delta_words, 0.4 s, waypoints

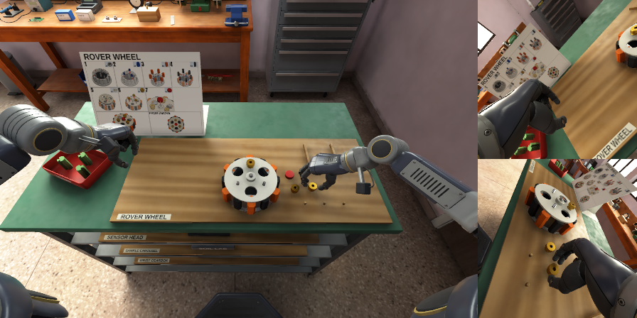R 238 597 362, 0 100 0, -90 0 43, 31, tips 16 24 124, 23 71 125, 6 70 125, -10 40 66, -21 39 59. L -296 464 366, 0 100 0, -26 0 -96, 17, tips 15 -25 124, 15 -69 126, 6 -43 74, -10 -40 66, -21 -39 59. Base. Head 0 52. Camera 637, 0 79 61, 100 0 0

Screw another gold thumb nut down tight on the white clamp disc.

R down 7 tipaway 0 close 16t500508500i500494500m500493500r500500501l500500500 L right 0 open 1t500500500i500500500m500500500r500500500l500500501 B500500500 E500500
